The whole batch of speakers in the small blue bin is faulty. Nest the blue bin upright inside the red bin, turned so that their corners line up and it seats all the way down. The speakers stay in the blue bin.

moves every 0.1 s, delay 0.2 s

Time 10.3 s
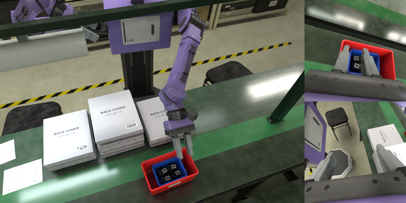C549 R447612433575565512524491403094e355627470 L531666333522563425407490464044e542617452

hold
hold
hold
hold
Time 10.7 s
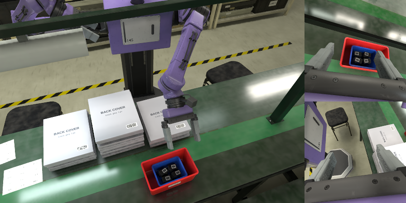C549 R447612433575565512523491403094e355627470 L530660339522563426407490464094e545605457

hold
hold
hold
hold
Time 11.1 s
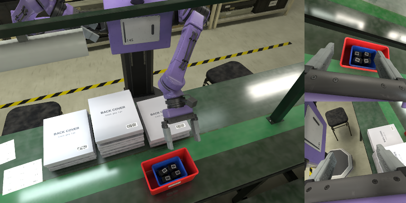C549 R447612433575565512523491403094e355627470 L531660339522563426407490464094e545605456

hold
hold
hold
hold
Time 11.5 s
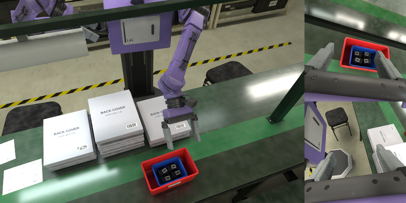C549 R447612433575565512523491403094e355627470 L531660339522563426407490464094e545605456

done
